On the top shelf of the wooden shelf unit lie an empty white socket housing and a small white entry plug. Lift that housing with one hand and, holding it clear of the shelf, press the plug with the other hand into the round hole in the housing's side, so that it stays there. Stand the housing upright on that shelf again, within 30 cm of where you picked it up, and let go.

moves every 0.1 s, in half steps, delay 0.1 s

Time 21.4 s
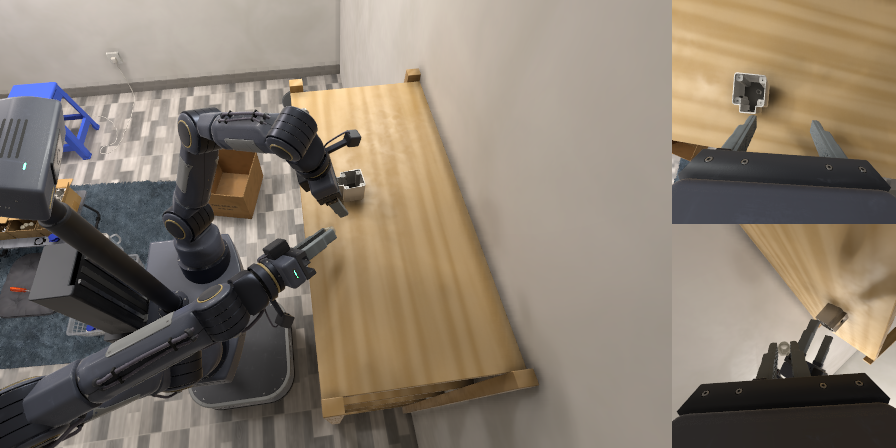C560 R496648328572515568445573541017e385648252 L501665359534594508524500403077e425648393

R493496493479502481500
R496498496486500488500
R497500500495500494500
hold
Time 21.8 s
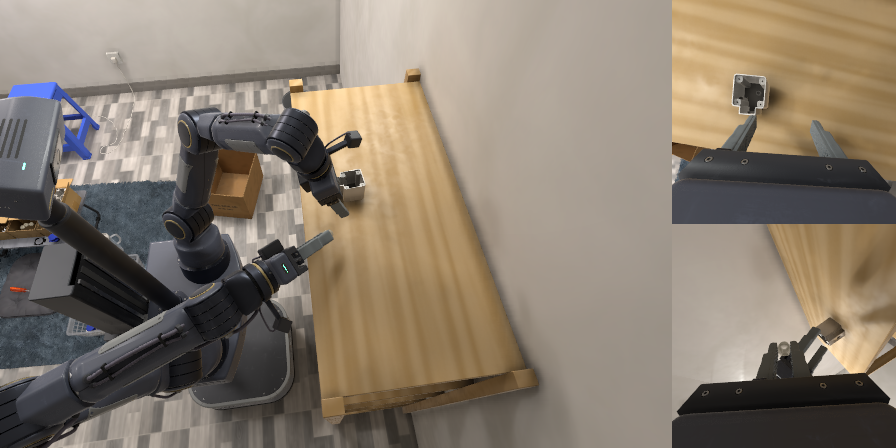C560 R496647326574515565458586528017e383648252 L502665359535593509524500403077e425648393

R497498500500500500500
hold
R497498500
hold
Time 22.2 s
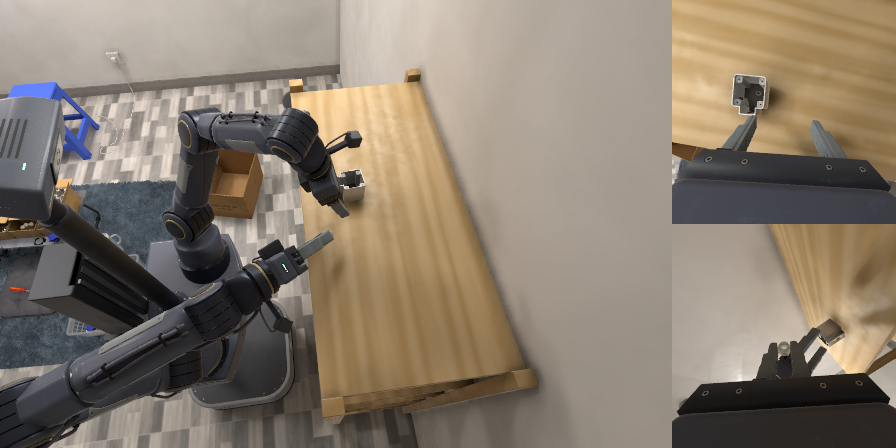C560 R496647326575515565458587527017e383648251 L502665359535593509524500403077e425648393

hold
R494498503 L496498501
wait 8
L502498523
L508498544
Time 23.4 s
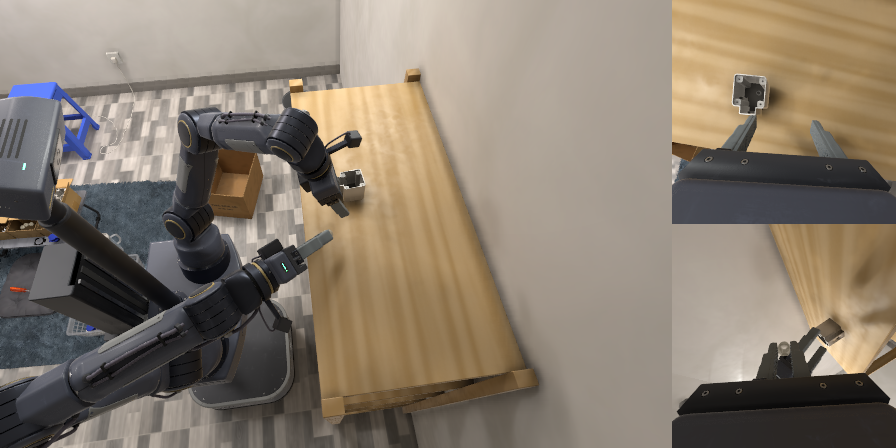C560 R495647326575515565458587528017e383648252 L501665359535593509524500403077e424647393

L513498559
L515498560
L511498550500502500500
L507498540
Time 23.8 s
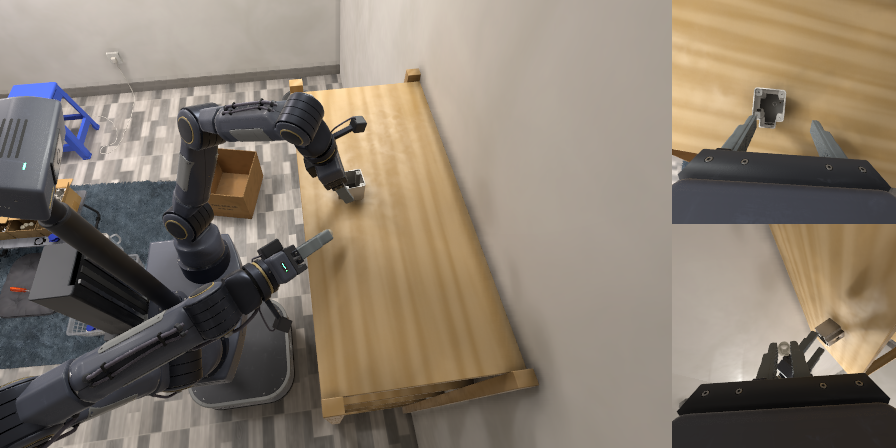C560 R495647326575515565458587527017e383648252 L505665372535593509524500403077e423648398

L502498523
hold
L497498500
hold
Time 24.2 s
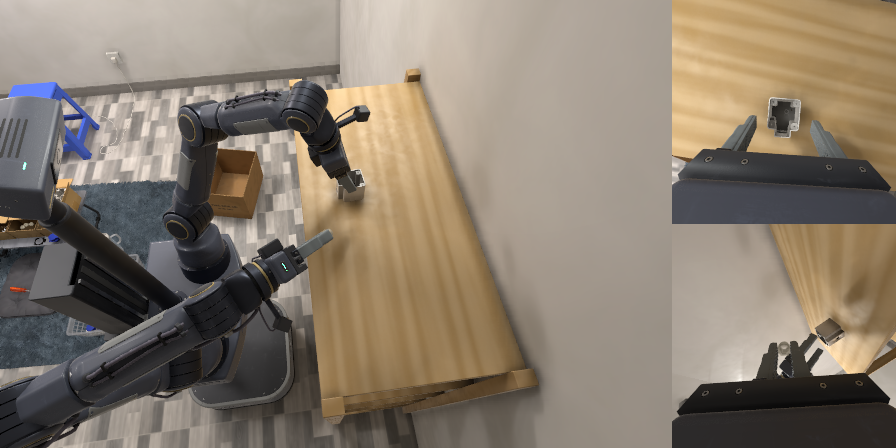C560 R495647326575515565458587528017e383648252 L506665376535593508523500403077e423648399

hold
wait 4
L506520503500500500495
L514542503
L520554506
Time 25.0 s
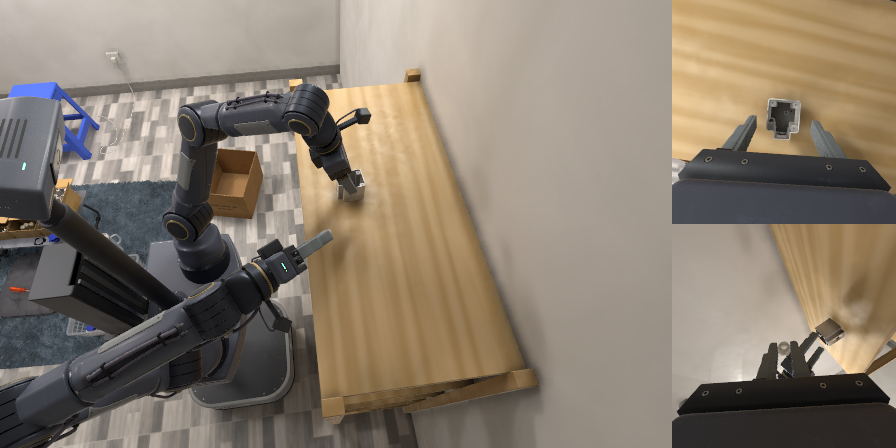C560 R495647326575515565458587528017e383648252 L507668376534593508523500403077e423648399

L517552506
L513544505
L508532503
L504516502
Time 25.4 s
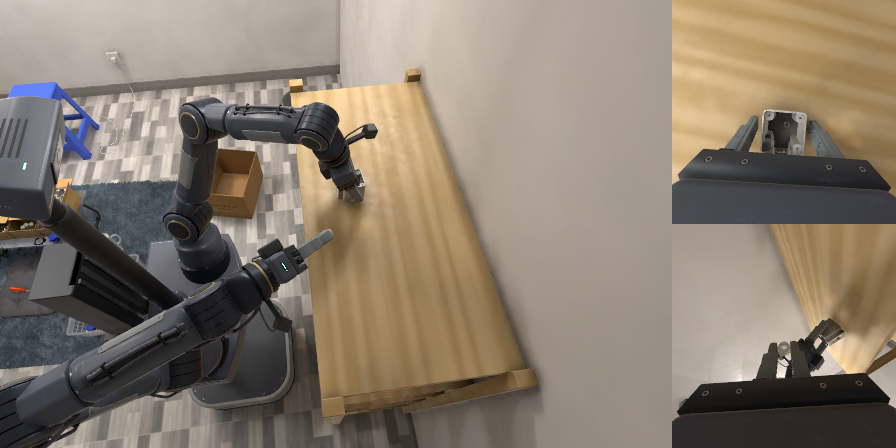C560 R495647326575515565458587527017e383648252 L511679377534594509523501403072e423649402

hold
L497498500
L497498500499500499460
L497498500499500499460
L497498500500500500460
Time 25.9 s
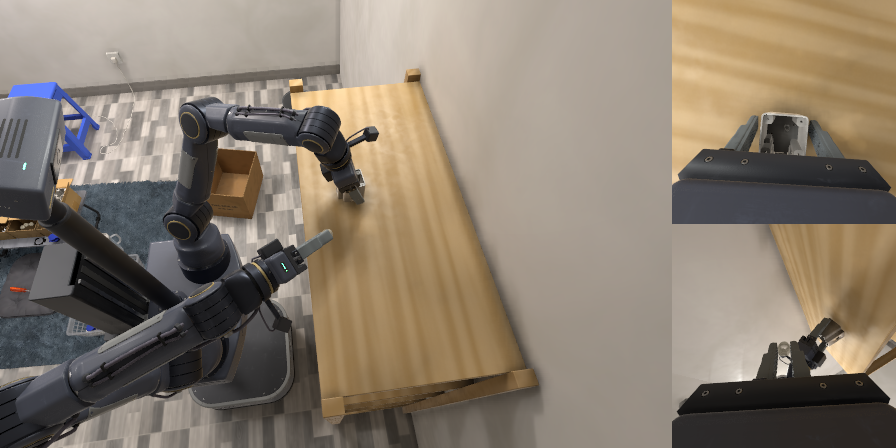C560 R495647326575515565458587528017e383648252 L512680377535593508523500403072e423649403

hold
L497498500500500500460
L496498501500500500460
L496498501500500500490
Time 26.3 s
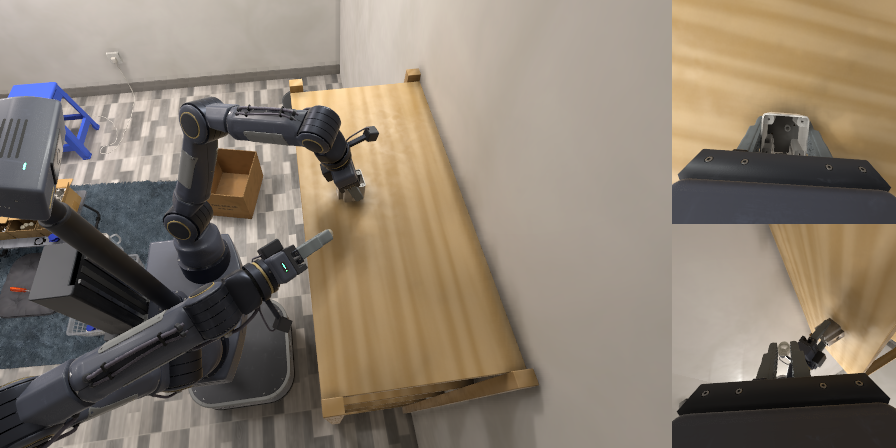C560 R495647326575515565458587528017e383648252 L512680377535593508523500403051e423649402

L497498500500500500490
L497498500500500500490
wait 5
R498498513 L487480501
R499498525 L474460502499500499500
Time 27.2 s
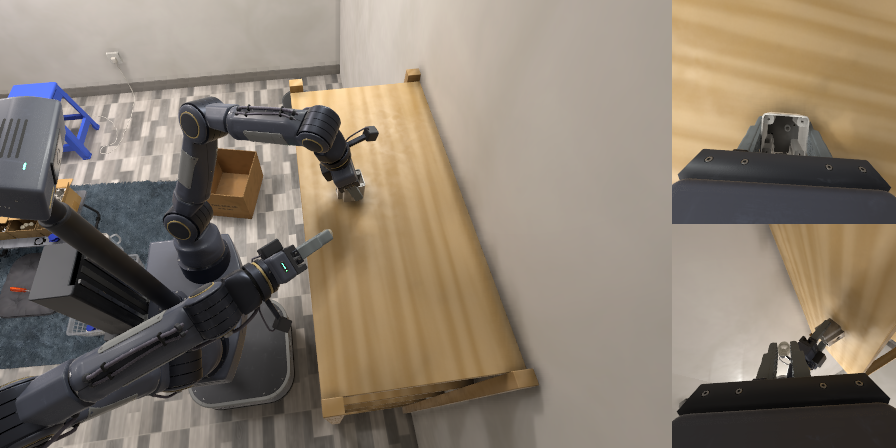C560 R495647327575515565458587528017e383648252 L511680377534594508523500403051e423649402

R499500531 L472444502494494497500
R497500532500498500500 L479442501489488494500
R500498538 L496454498482482492500
R503498544 L509466497478480491500
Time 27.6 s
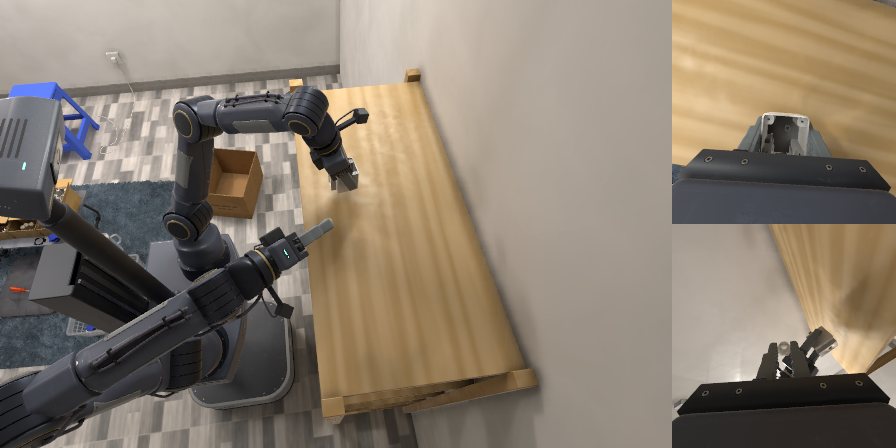C560 R496647334574516565458586527017e387646254 L507668377538593503530491405051e420648402

R501500548500498500500 L516474499476478489500
R500498550 L516474499474476489500
R498498551501498499500 L514474498474476489500
R500500550 L514474498473478492500
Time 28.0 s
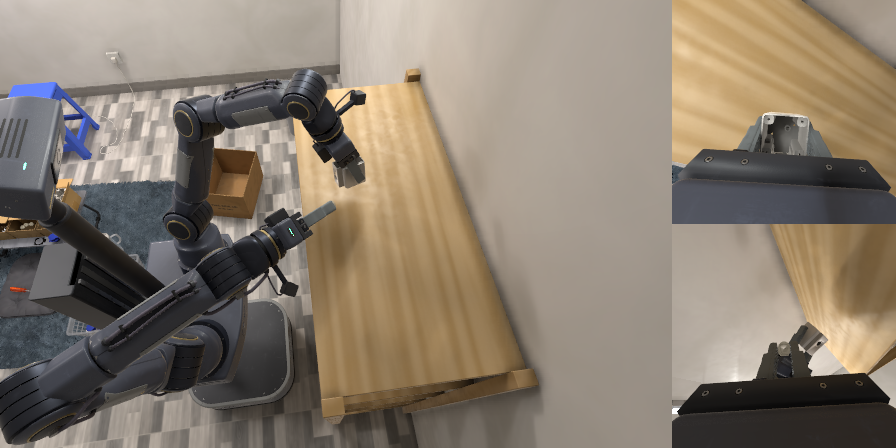C560 R497647344573516566457586527017e391645257 L511663377544590495543474414051e420648403

R502500550500498500500 L517474498473478492500
R504498548 L517474498472478493500
R505500544 L514474498473480495500
R506500541499498499500 L511476498476482495500
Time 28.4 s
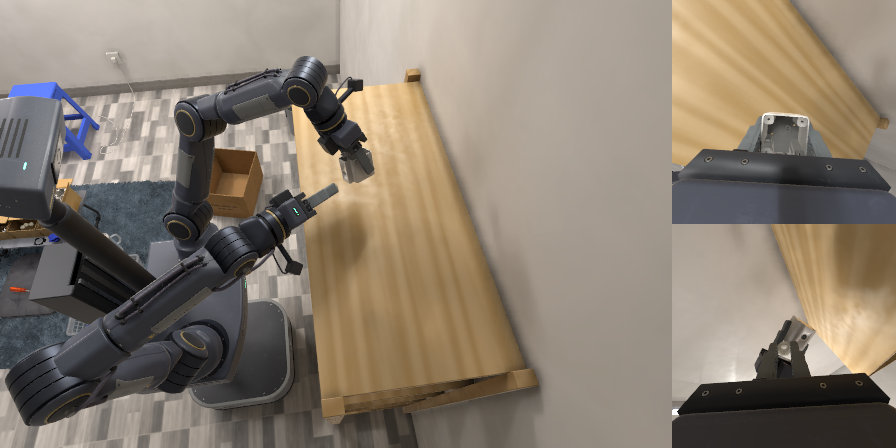C560 R498647354573516567457586527017e396642262 L515658376550585485554456429051e421648403

R510502534 L511480498479484495500
R512502527 L511482498480486496500
R515502522 L507484499485490498500
R515504519 L503488497487492498500
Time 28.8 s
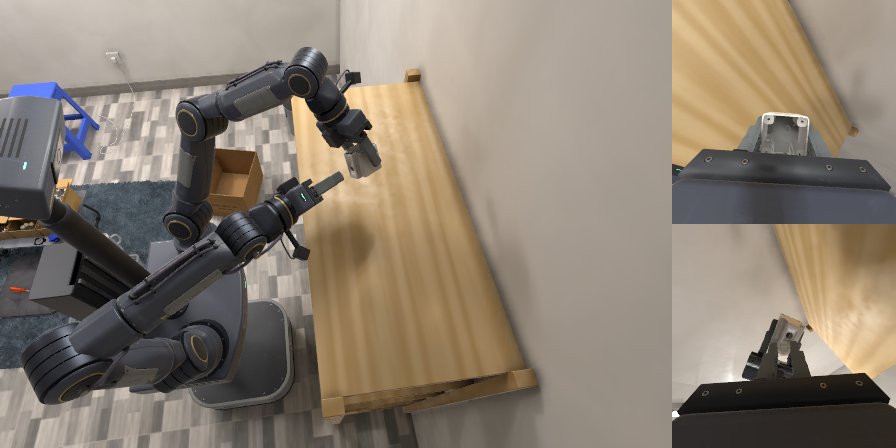C560 R501648361573516567458587526017e399641269 L517654376554581478560444443051e421648404

R514502515 L500492497
R511502512
R510502510
R508502509 L499498499500500500500
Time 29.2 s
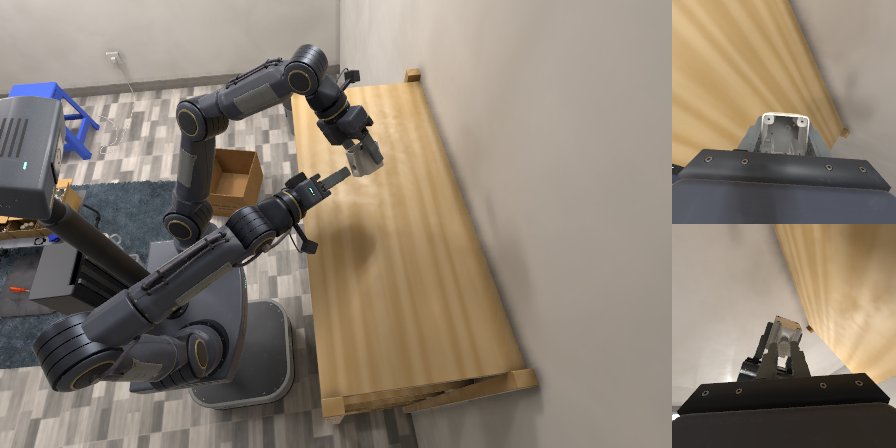C560 R504649365572516567457587526017e402640273 L518653376555580476561441447051e421649404

hold
R499498501
hold
hold
hold
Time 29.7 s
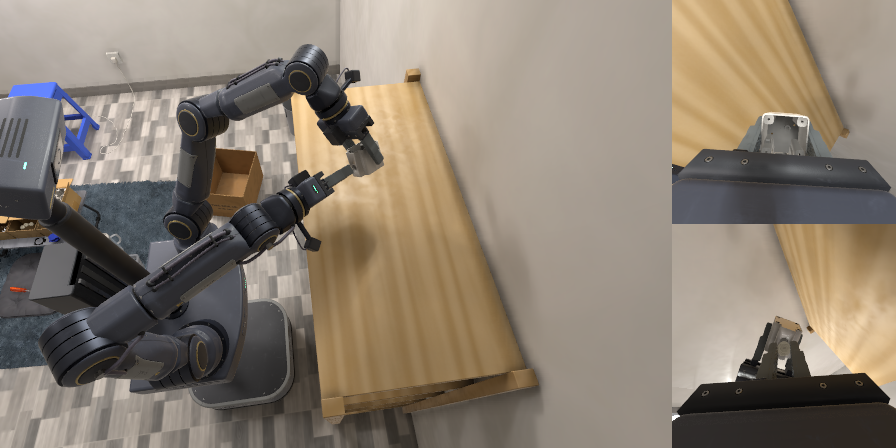C560 R505649366572516567458587526017e404640275 L518653376555580476561441447051e422649404

hold
R497498497
R497498494 L497500497
hold
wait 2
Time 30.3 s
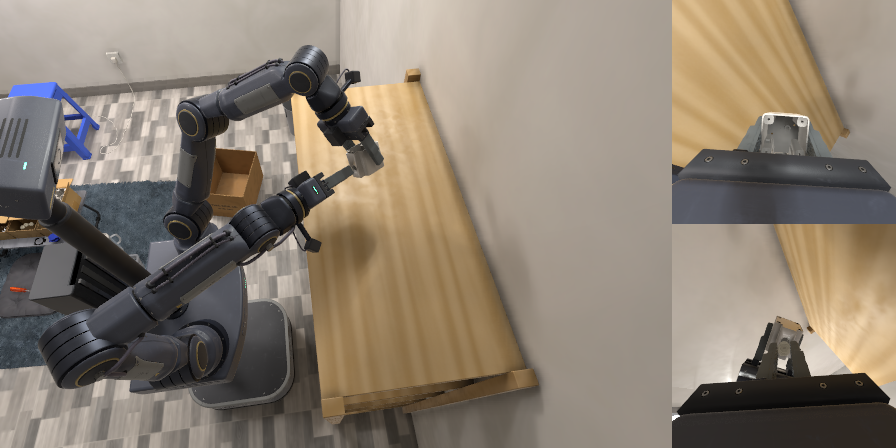C560 R506649365572516567458587526017e404640274 L518653376555580476561441447051e421649404

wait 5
R501500501
R504504504
R505504506
R504500504
R504498504
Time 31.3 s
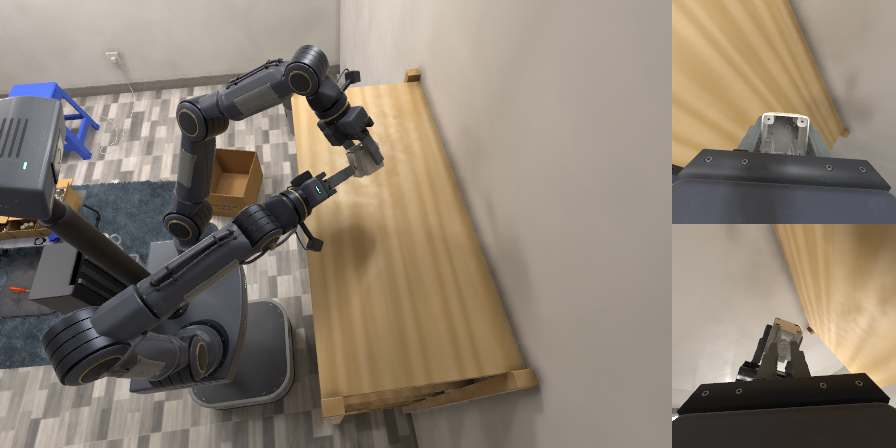C560 R507650366572516567458587526017e405640275 L518653376555580476561441447051e421649404

R503500506
R503500506
R504500504496498496500
R504500504467492470500
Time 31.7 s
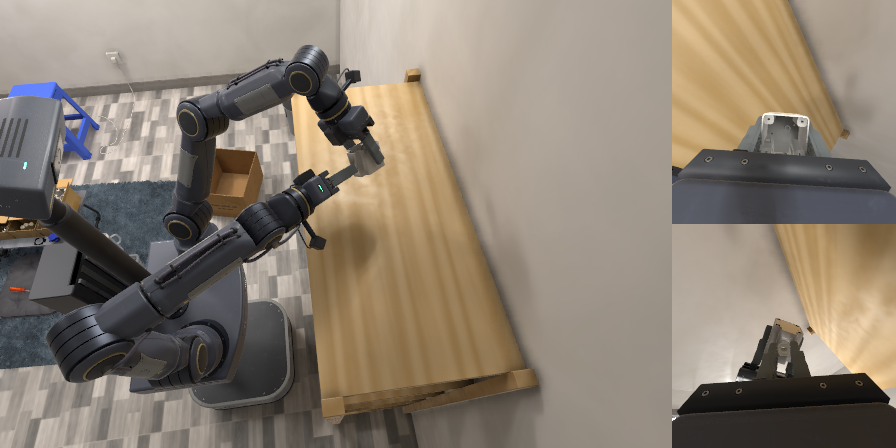C560 R508650367572515567457587526017e406640276 L519653376556580476562441447051e422649404

R503500503437488441500
R500500503422484428500
R498500504419482425500
R500502503416482425500
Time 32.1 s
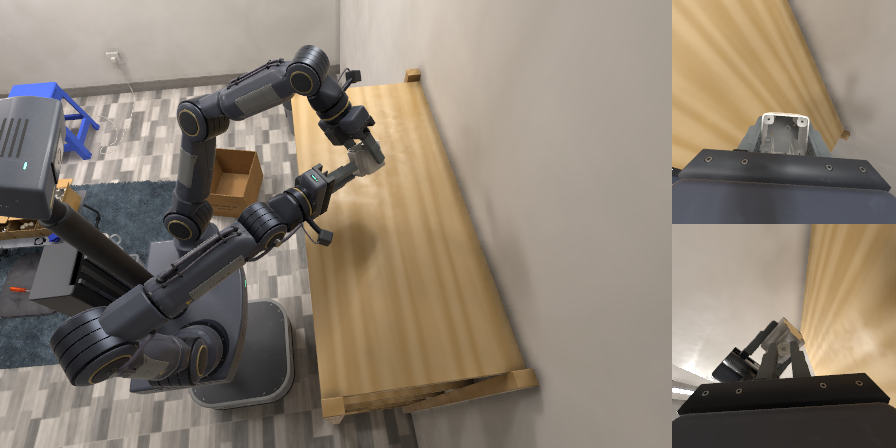C560 R509650367572515567489599489017e408640275 L519654377556580477562442447051e422649404

R498502504416482425500e506500503
R498502504418482426500
R497502506419482425500
R500502503419484425500
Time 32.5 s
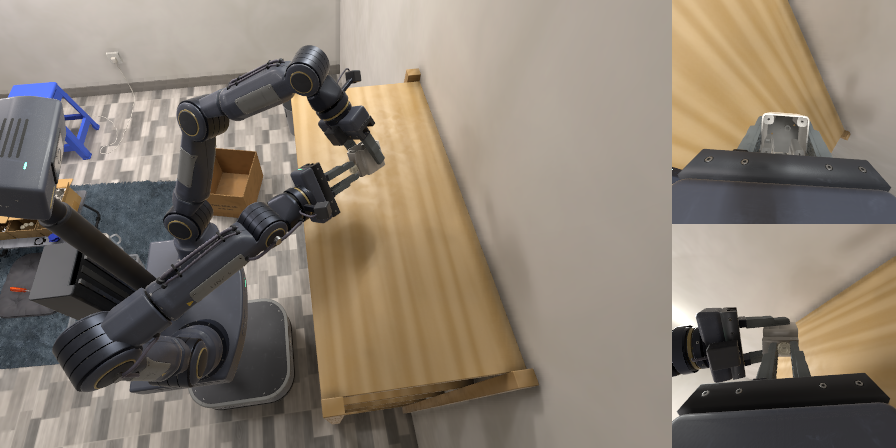C560 R509649367572516567543566439017e410640273 L519654377555580477562442447051e422649404

R498504504416482425500
R498502504416482425500
R497504503427486434500
R498502504485498487500
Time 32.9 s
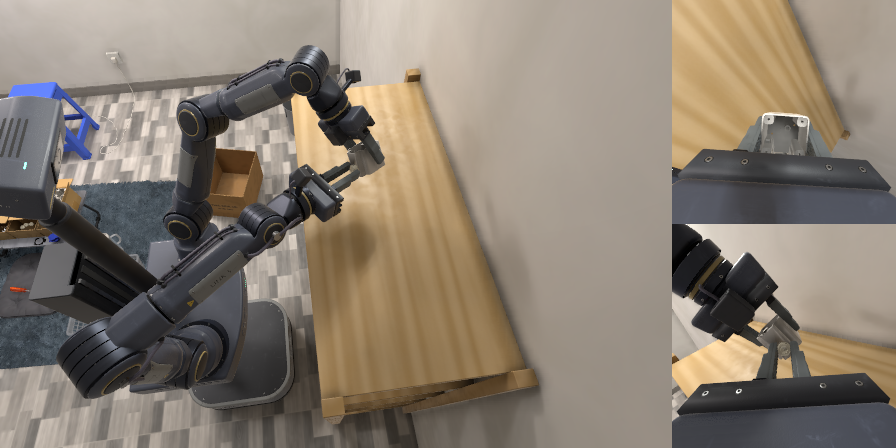C560 R509649367572516567569493428017e412641271 L519654377556580477562442447051e422649404

R498502504549510547500
R501502504582516577500
R501502501590518583500
R501502501590520583500
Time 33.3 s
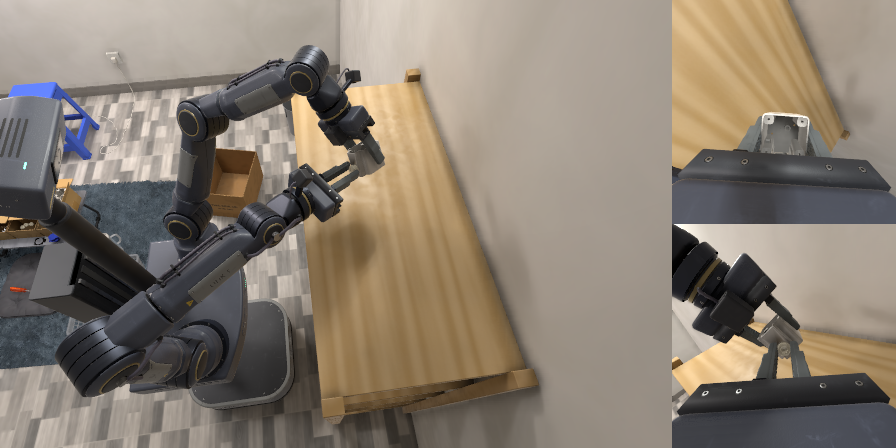C560 R508650367572516568562529427017e410640272 L519654377556580477562442447051e422649404

R501502501589520584500
R500502503589520584500
R503500503590522585500
R500500503589520581500
